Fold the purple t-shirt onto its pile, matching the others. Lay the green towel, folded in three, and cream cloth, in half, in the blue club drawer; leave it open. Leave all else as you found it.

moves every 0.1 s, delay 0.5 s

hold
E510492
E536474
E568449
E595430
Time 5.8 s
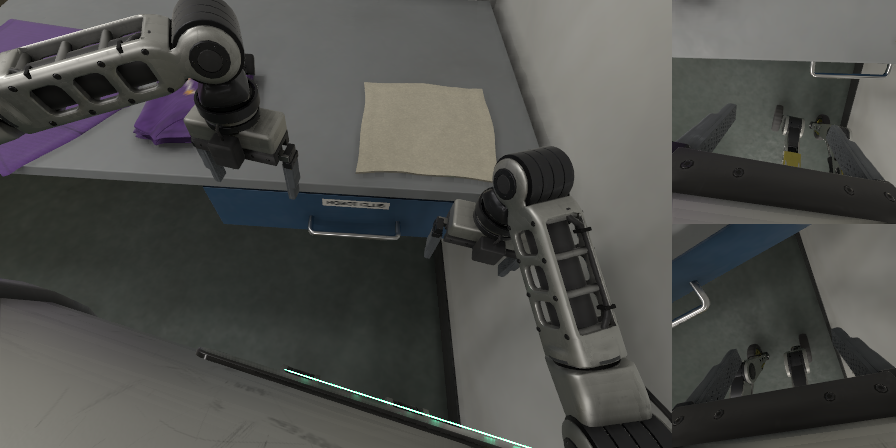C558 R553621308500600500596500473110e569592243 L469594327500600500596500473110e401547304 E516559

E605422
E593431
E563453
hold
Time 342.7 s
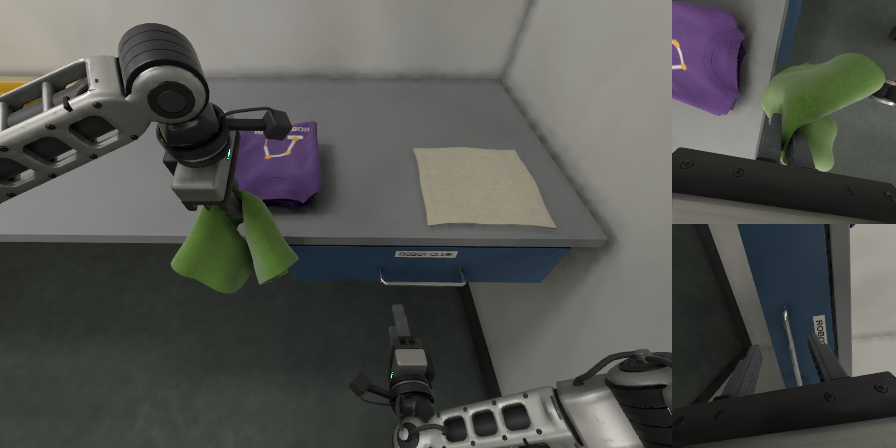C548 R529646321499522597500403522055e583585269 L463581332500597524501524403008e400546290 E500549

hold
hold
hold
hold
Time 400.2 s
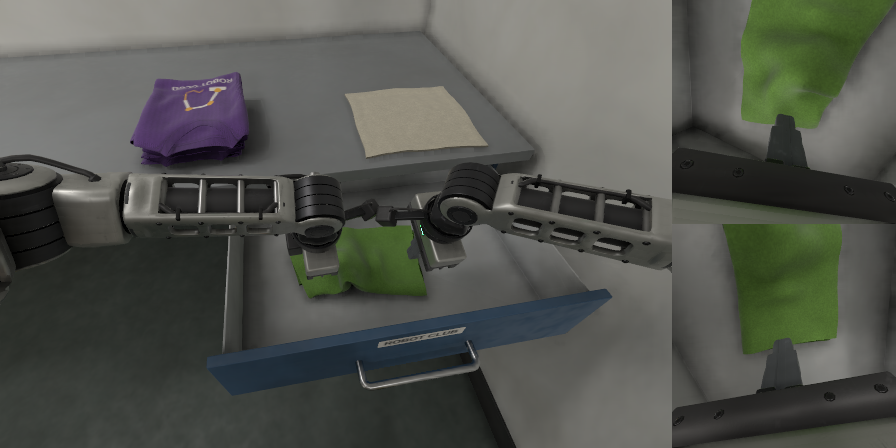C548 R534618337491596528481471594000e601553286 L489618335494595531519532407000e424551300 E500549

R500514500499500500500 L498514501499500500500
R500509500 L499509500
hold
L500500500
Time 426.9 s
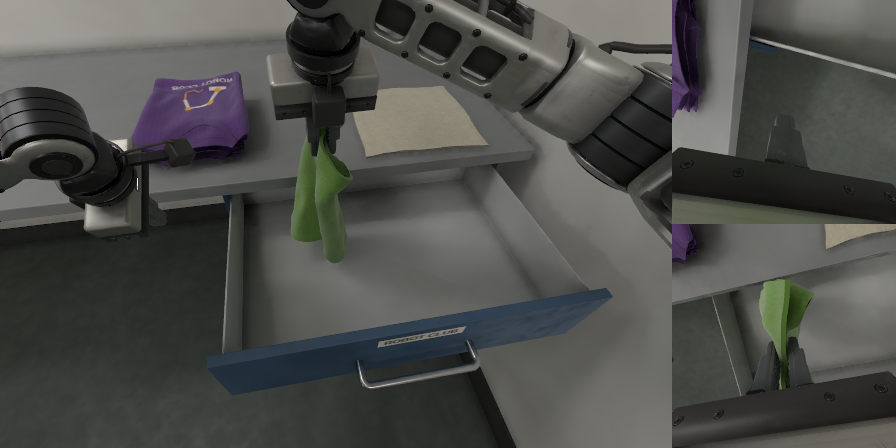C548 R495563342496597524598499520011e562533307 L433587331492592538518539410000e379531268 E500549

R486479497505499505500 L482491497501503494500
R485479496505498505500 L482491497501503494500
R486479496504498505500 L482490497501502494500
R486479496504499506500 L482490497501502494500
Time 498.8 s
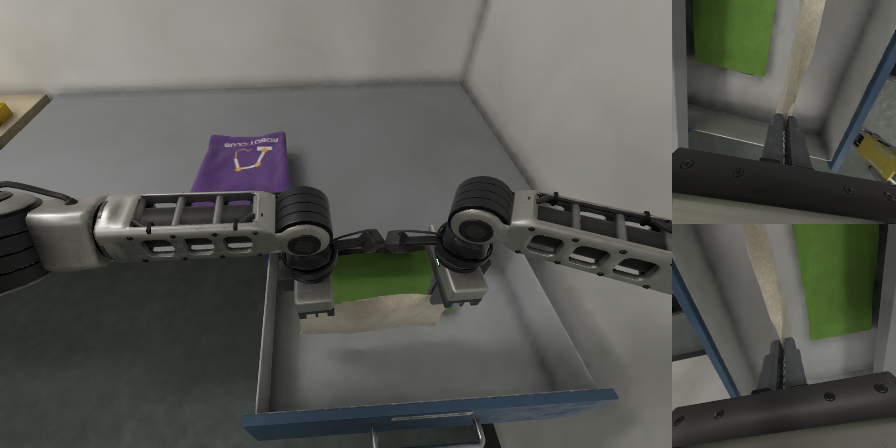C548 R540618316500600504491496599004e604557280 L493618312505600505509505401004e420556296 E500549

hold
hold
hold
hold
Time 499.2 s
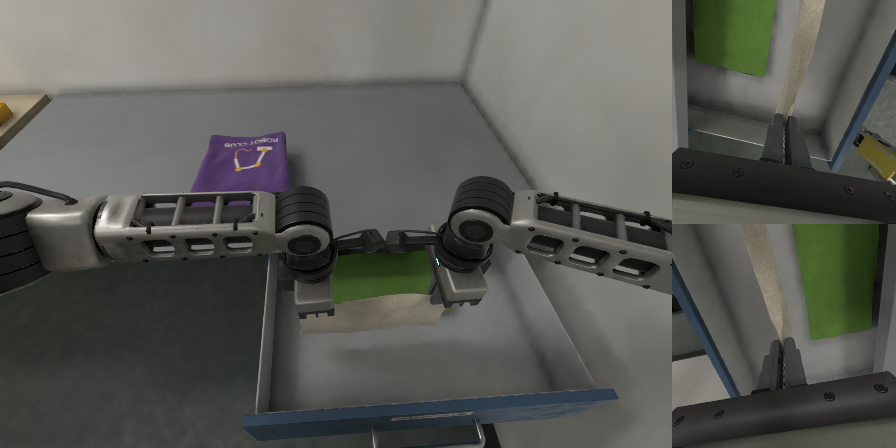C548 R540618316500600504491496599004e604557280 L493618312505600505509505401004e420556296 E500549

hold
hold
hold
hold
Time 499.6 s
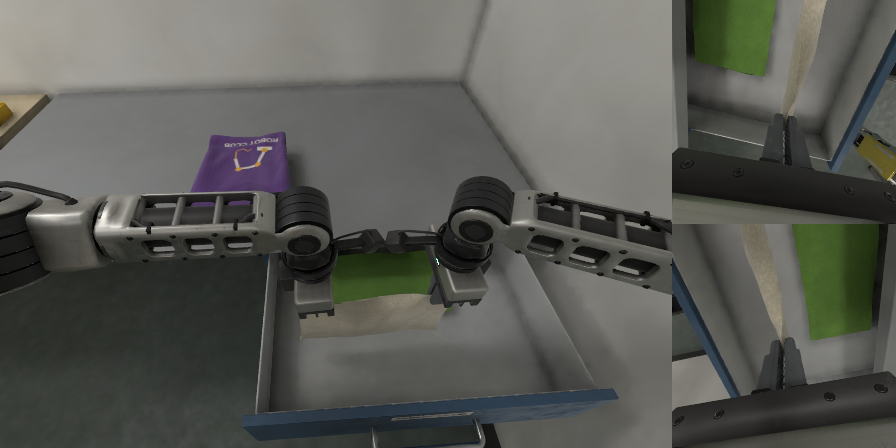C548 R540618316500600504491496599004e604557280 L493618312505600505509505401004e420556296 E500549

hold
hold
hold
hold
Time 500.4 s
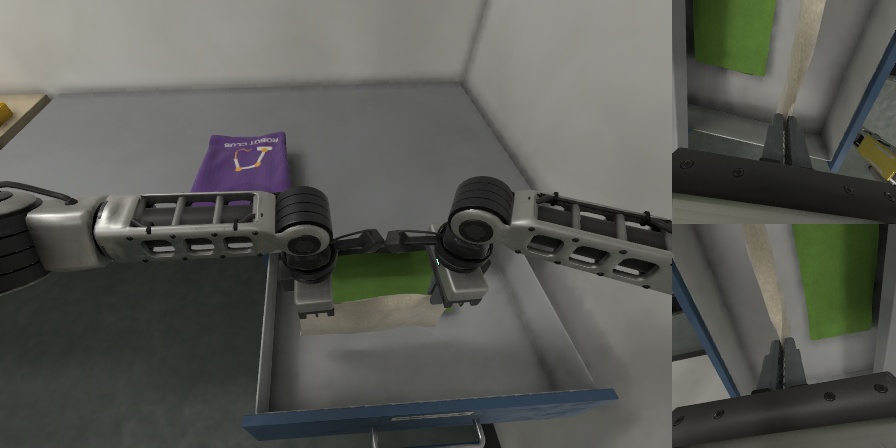C548 R540618316500600504491496599004e604557280 L493618312505600505509505401004e420556296 E500549

hold
hold
hold
hold
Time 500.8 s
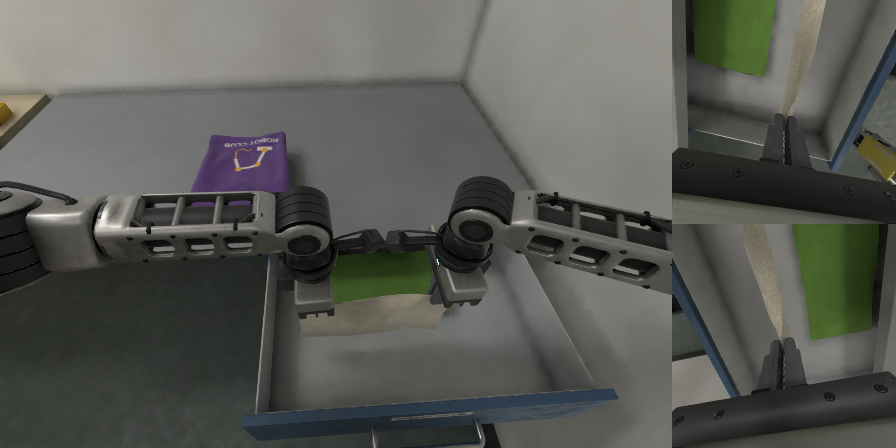C548 R540618316500600504491496599004e604557280 L493618312505600505509505401004e420556296 E500549

hold
R498504492 L499504492499500501500
R497508485499500500500 L498508485
R497509482 L497510482499500501500
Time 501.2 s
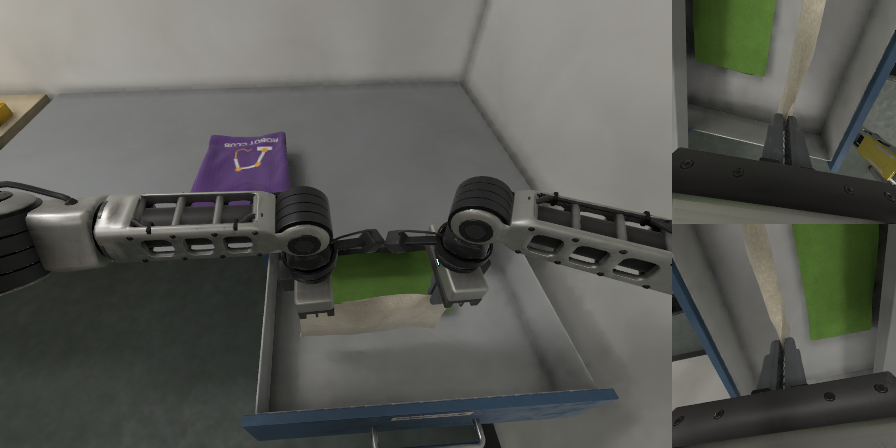C548 R540618316500600504491496599004e604557280 L493618312505600505509505401004e420556296 E500549

R497509482499500500500 L496510482
R497510483498500500500 L496510482498500501500e497503497
R496510483 L497509483
R496510482 L497509483
R496509482499500500500 L497510482498500500500
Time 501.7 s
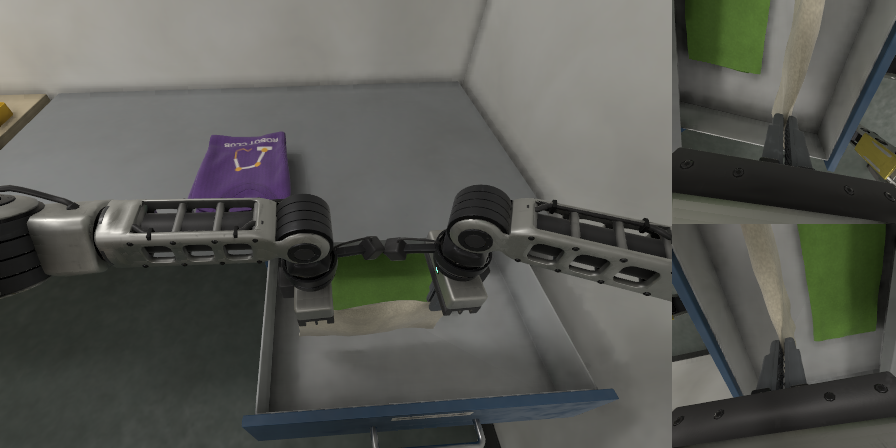C548 R540620313500600504491496600004e604558279 L493619309504600504509504400004e420557296 E500549

R497509483498500500500 L497510482
R497509484 L497509484498500501500
R498510487 L498509487
R499510491 L499509492
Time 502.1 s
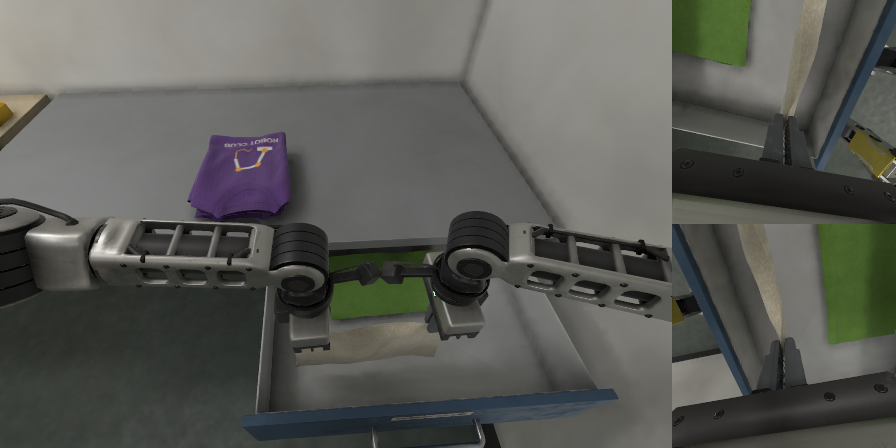C548 R538625304500600502491498600004e605561277 L491624300503600502509502400004e418560293 E500549

R500509494 L500510494
R500509494 L500510494
R500509494 L500509494
R500509494 L500509494
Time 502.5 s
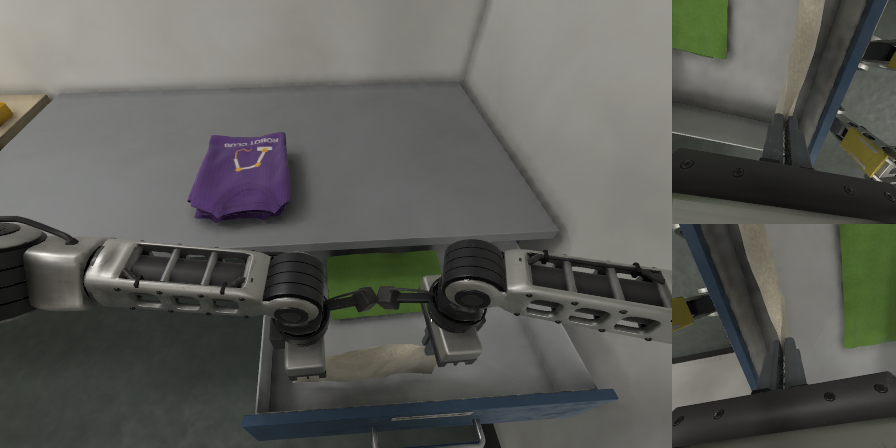C548 R537629297500600500491500600004e605563275 L490628293502600500509500400004e417563291 E500549

R500510494 L500510494
R500509495 L500509495
R500507499 L499507499
R500505503 L499505504
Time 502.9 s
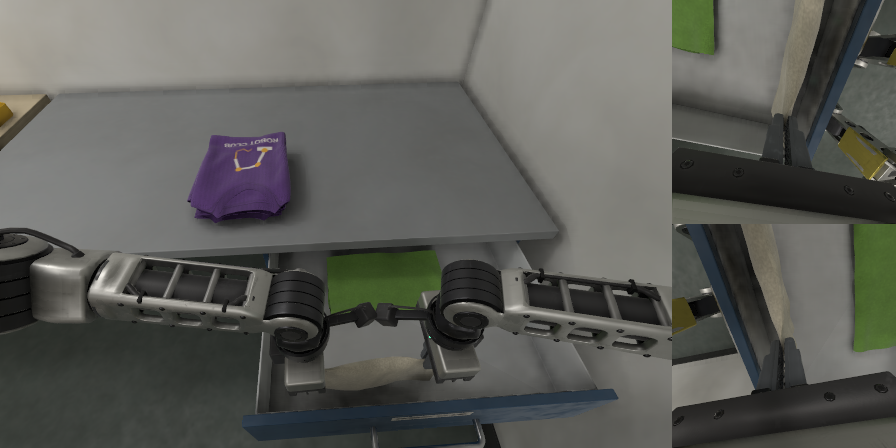C548 R537632295500600500491500600004e605565273 L490632290502600500509500400004e418565290 E500549

R499505506 L499505506
R499505506 L500504506
R500504506 L500504506
R500504506 L500504506
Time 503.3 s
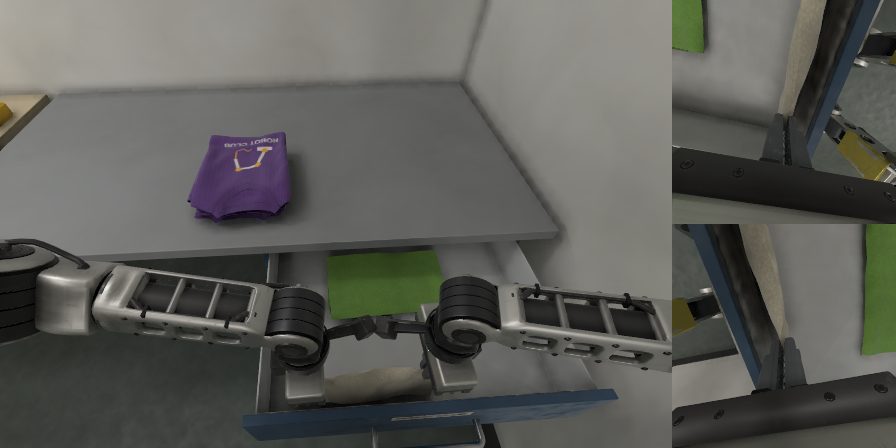C548 R537637292500600500491500600004e604566272 L490637288502600500509500400004e418567289 E500549

R499504507499500500500 L500504507
R499504507 L499504507
R499504507 L499504507
R500504507499500500500 L499504507499500500500
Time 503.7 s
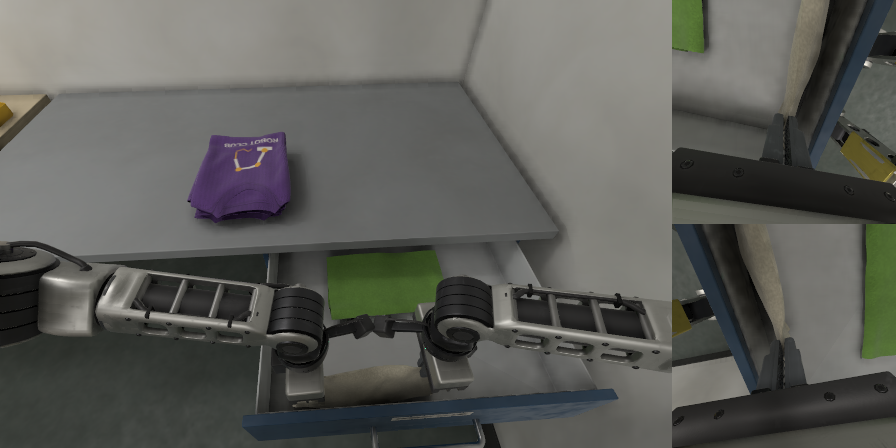C548 R536639294500600500491500600004e603567273 L490639290502600500509500400004e418567289 E500549

R500503507 L500504507
R500503507 L500504507
R499504507499500500500 L500504506499500500500
R499504507 L499504506
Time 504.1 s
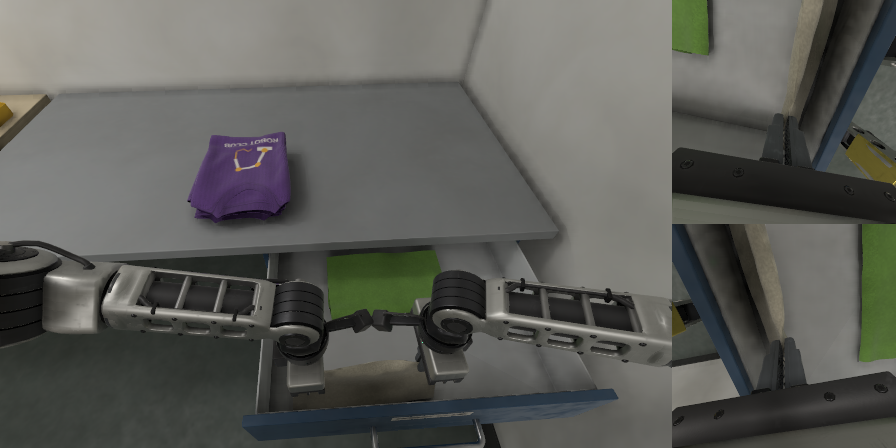C548 R536640297500600499491501600004e602568274 L489640293502600500509499400004e418568289 E500549

R499504507 L499504507499500500500
R500503506499500500500 L499503507
R500502504
L500501501
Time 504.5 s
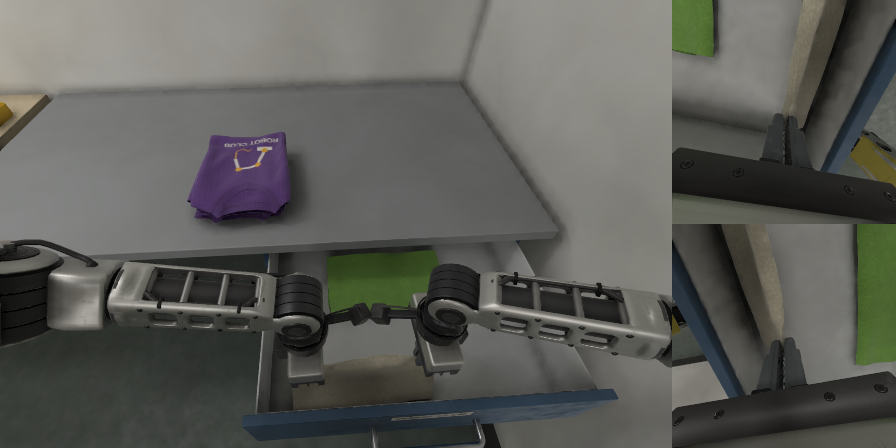C548 R536642300500600498491502600004e600568275 L489642296502600499509499400004e419568289 E500549

hold
hold
hold
hold
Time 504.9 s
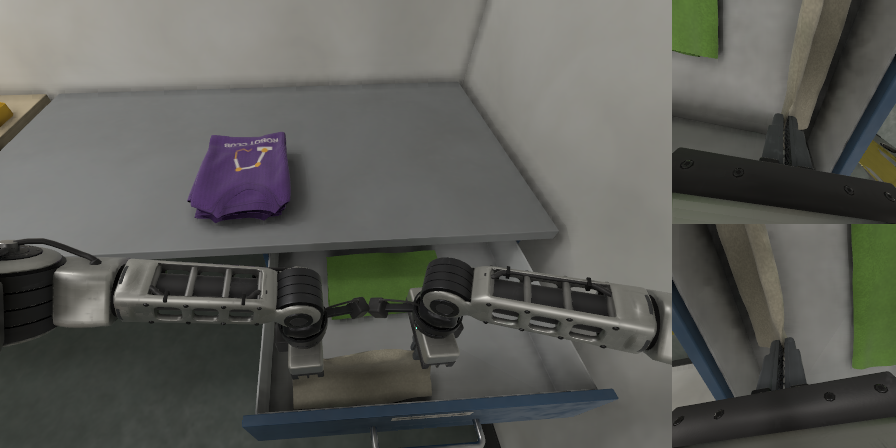C548 R536644303500600497491503600004e599568276 L489644299502600498509497400004e419568289 E500549

hold
hold
hold
R500504504499500500500 L500503504499500499500
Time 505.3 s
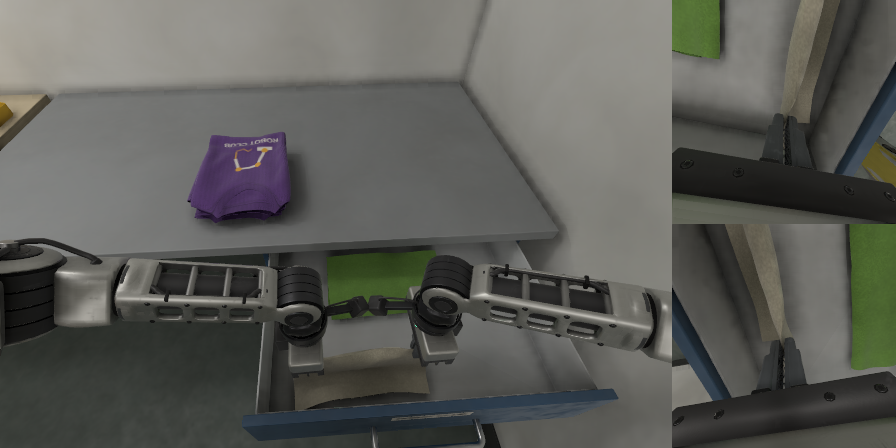C548 R536644303500600497491503600004e599569276 L489644299502600498509497400004e420568289 E500549

R499507508498500500500 L499507508498500499500
R499508510498500500500 L499509510497500500500
R499508509498500500500 L499508510498500500500
R499509509e493500507 L499508509498500499500
R499509509498500500500 L499508509
R500508510 L500508509498500500500
R500508510498500500500 L500508510498500500500
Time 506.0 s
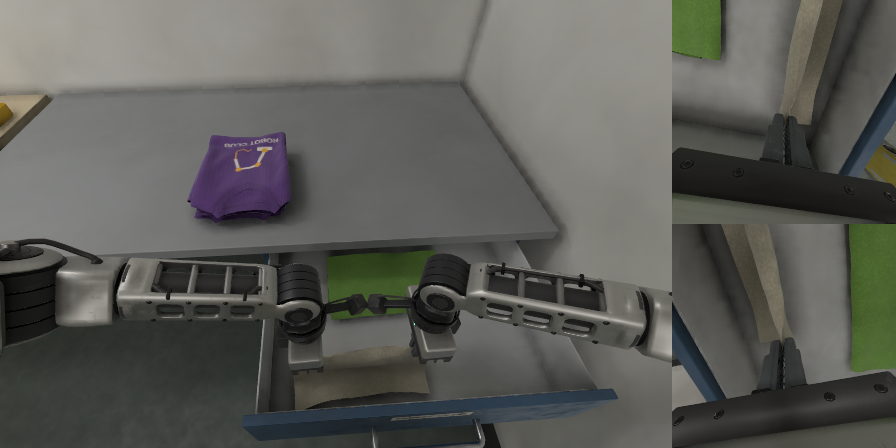C548 R536646305500600495491505600004e597569277 L489646301503600496509495400004e420568289 E500549

R500508509498500499500 L499509509498499499500
R499508509498500499500 L499509509498500499500
R499507508498500500500 L499507508498500500500
R499507506498500500500 L500506506498500500500e506499503
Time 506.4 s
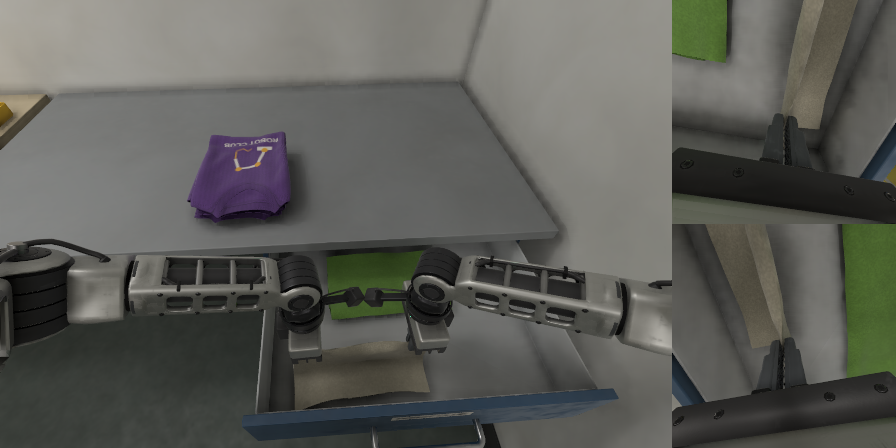C548 R535649309500600493491507599004e594569280 L488649305504600493508493401004e421568289 E500549

R500506505498500500500 L500506505498500500500
R500506505498500500500 L499506506498500500500
R500506506498500500500 L499506505497500500500
R499506506498500500500 L499506505
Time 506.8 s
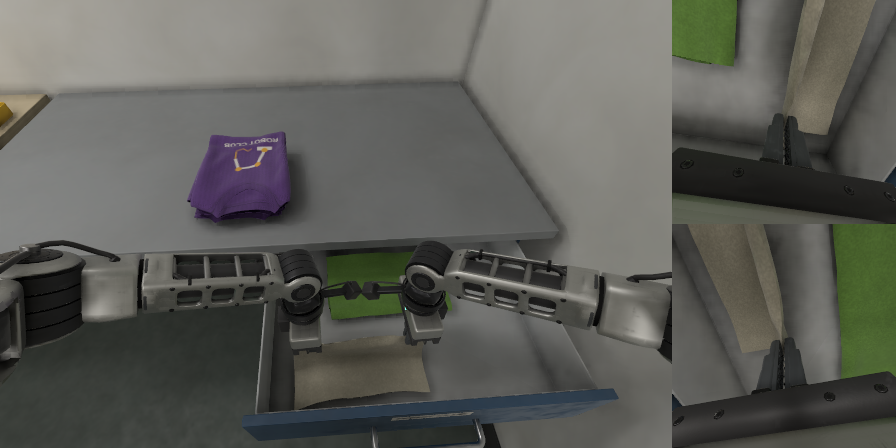C548 R535653313501599490491510599004e589571282 L488653309504599490508489401004e425570290 E500549

R499505505497500500500 L500505505498500499500
R500505505 L500505506498500499500
R500506506498500499500 L500506506498500500500
R500506505498500499500 L500506505498500500500
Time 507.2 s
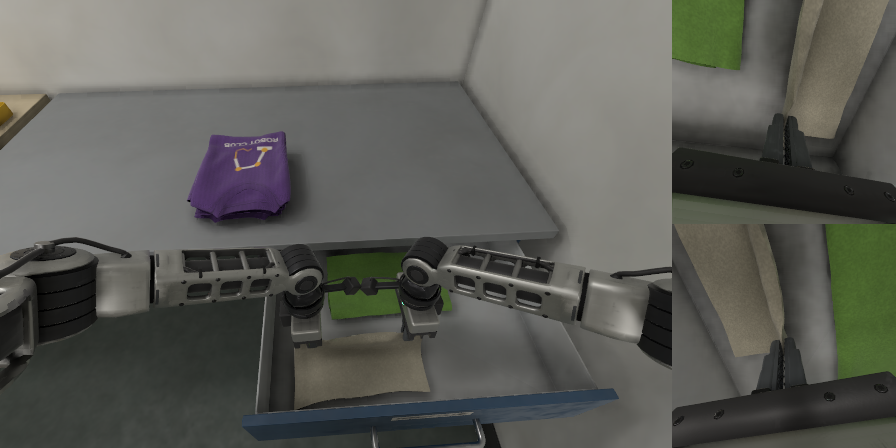C548 R535655316501599487491513599004e587572283 L488655312504599487509487401004e427570290 E500549

R499505504498500500500 L500505504498500500500
R500504504498500500500 L499504503498500500500
R500504504 L499504503
R499503503499500500500 L500504504499500500500
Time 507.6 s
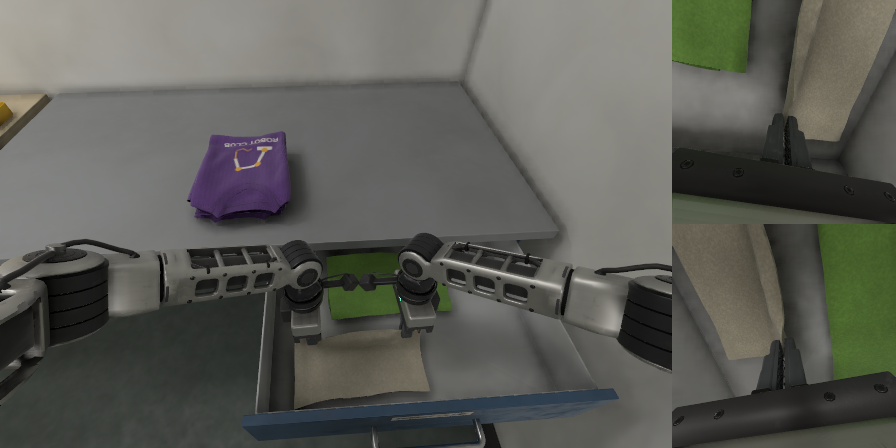C548 R535658318501599484491516598004e583572284 L488658314505599484508484402004e429571290 E500549

R500503503499500500500 L500503504498500500500
R500504504498500500500 L500503503
R499504504 L500504503499500500500
R500503503499500499500 L500504503499500500500
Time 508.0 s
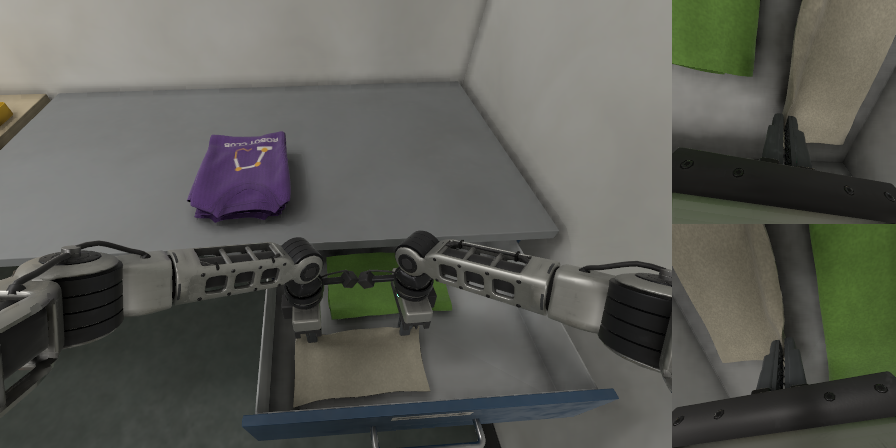C548 R534660320502598481491519598004e580573285 L487660316505598481509481402004e432571290 E500549

R500502502
R500501501499500500500
R500500500 L499500500
L499500500499500500500
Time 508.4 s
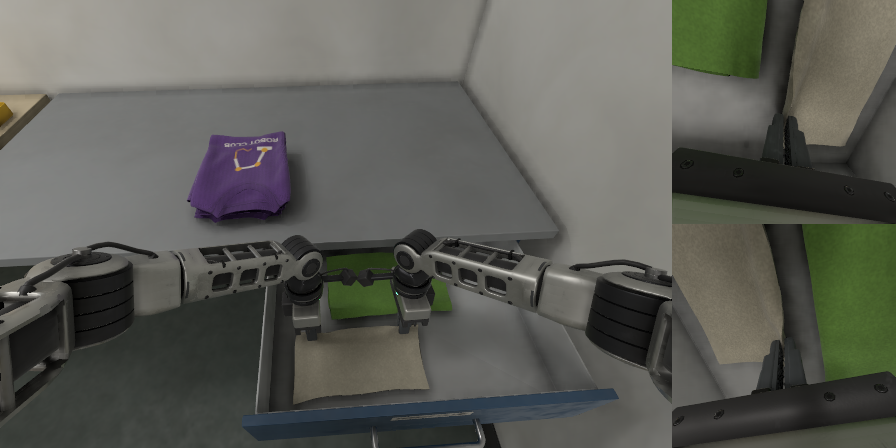C548 R534662322501598479491521597004e577574286 L487662317505598479508479403004e435572290 E500549

hold
hold
R500500500499500500500 L500500501499500500500
R500500500498500500500 L500500503497500500500
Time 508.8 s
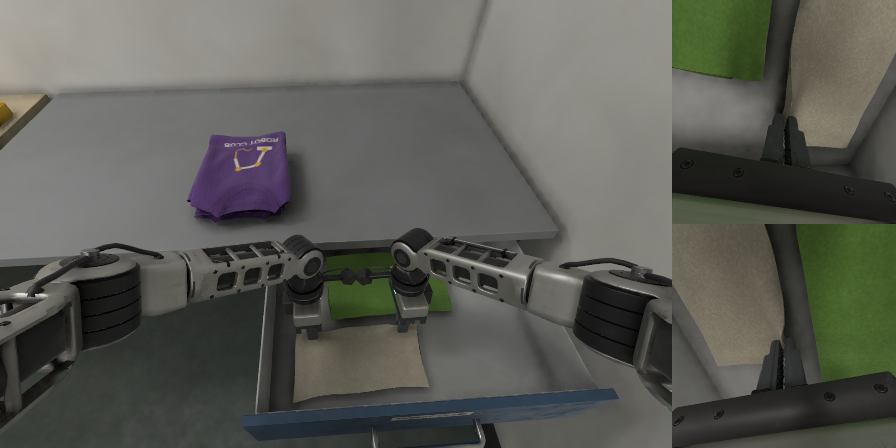C548 R534663323502598478492522597004e574574287 L487663318505598479508478403004e437572290 E500549

R500500501497500500500 L500500503496500499500
R500501501497500500500 L500501502496500499500
R500500501497500499500 L500501503497500500500
R500500501497500499500 L500500503497500500500
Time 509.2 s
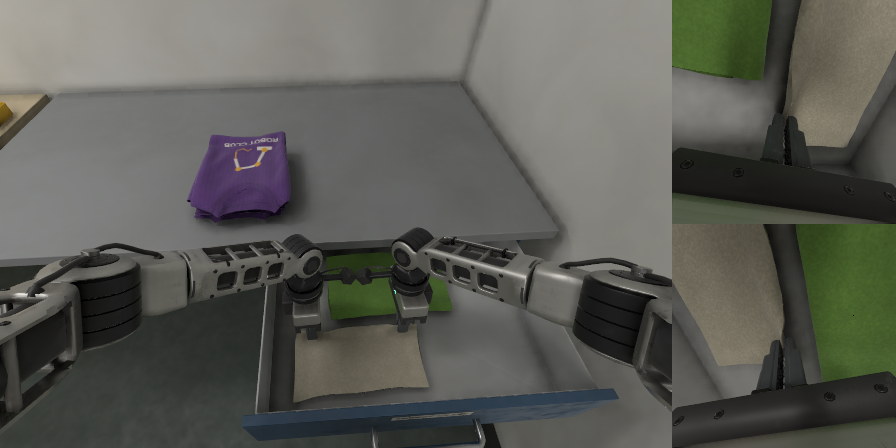C548 R534663322502598478491522597004e574574287 L487663318505597478508478403004e437572290 E500549

hold
L500500500
hold
hold
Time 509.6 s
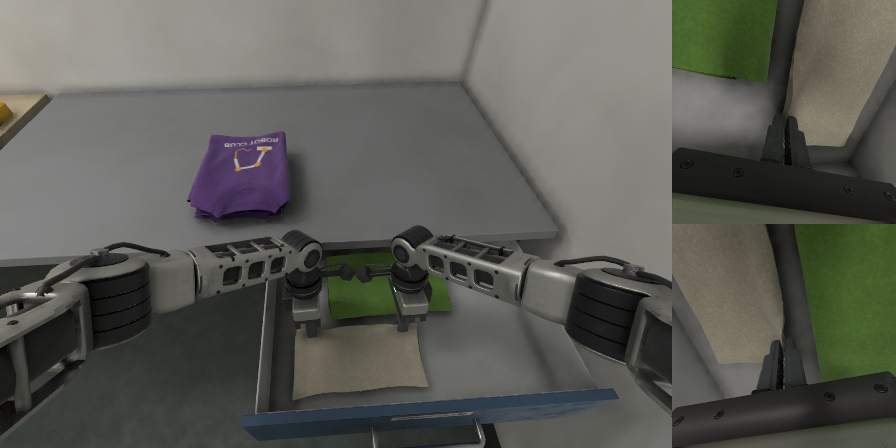C548 R534663323502597474491526596004e571574288 L487663319506596473508472404004e441573291 E500549

hold
R500500500500500500510 L500500500500500500510
R500499501500500500513 L500499500500500500514
hold
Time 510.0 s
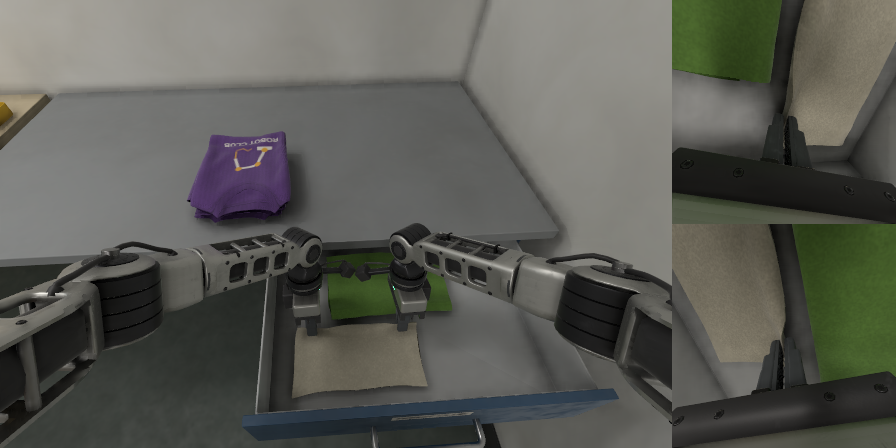C548 R534663323503596472492528596004e570574288 L487663320506596471508471405004e442573291 E500549

R500499501500500500509 L500499501499500500508
R500499500 L500499501
R500498500 L500498500
R500496501501500501500 L500495500502500501500
R500493501502500501504 L499492501503500501504
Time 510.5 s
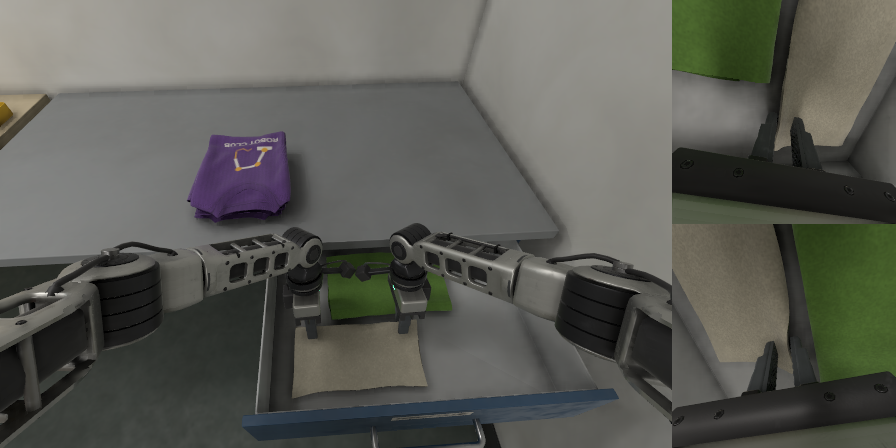C548 R534663323503596473492528596017e570574288 L487663320506596471508471405018e442573291 E500549

R500491501503500500500 L500491501503500500500
R500491501503500500500 L499492501503500500500
R500491501502500500500 L500492501503500500500
R500491501502500500503 L500491501503500500503
